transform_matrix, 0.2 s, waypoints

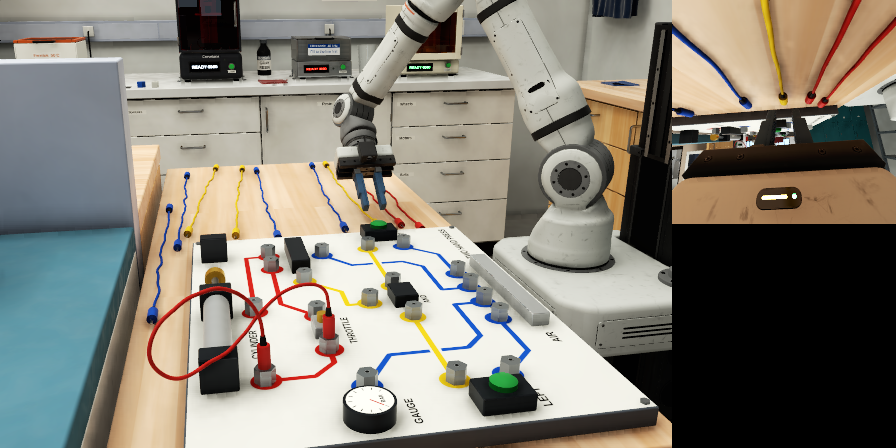R 402 -117 43, -2 77 -64, -100 -2 0, 22. Base. Camera 701 1074 402, -18 -93 -31, -98 19 0
matrix: 0.010 -1.000 -0.016 0.402 -0.640 -0.019 0.768 -0.117 -0.769 0.002 -0.640 0.043; gripper: 0.022
base: 0.000 0.000 0.000

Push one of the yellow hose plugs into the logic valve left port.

matrix: 0.011 -1.000 -0.015 0.401 -0.640 -0.018 0.768 -0.106 -0.768 0.001 -0.640 0.026
